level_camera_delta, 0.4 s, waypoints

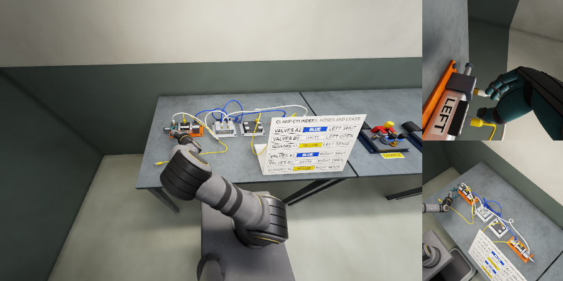R -176 596 507, 4 50 87, -94 -27 20, 25, tips 13 21 105, 20 58 106, 6 58 105. Base. Camera 1545, 0 81 59, 100 0 0

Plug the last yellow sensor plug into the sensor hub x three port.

R473502447460523541501t500500500i500500500m501500500 B500500500
